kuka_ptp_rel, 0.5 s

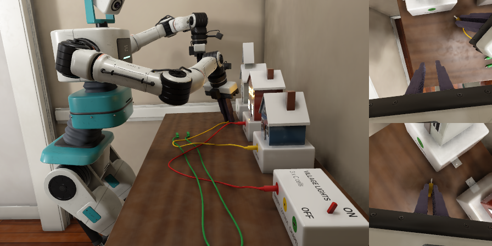R joints 72 13 -75 87 -117 81 25, 525 49 22, 25 26 -93, 72 -70 0, 11. L joints 114 44 -100 109 -71 91 -116, 417 179 151, 0 0 -100, 0 -100 0, 28. Torso joints 280. Base. Camera 414 -1113 352, -6 96 -28, 100 4 -5

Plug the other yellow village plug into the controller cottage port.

R: PTP_REL {A1 2.18, A2 10.26, A3 4.11, A4 19.25, A5 4.52, A6 9.05, A7 10.58}
R: GRIP(0.0)
L: PTP_REL {A1 -0.03, A2 -0.06, A3 -0.01, A4 -0.11, A5 0.00, A6 0.01, A7 -0.05}
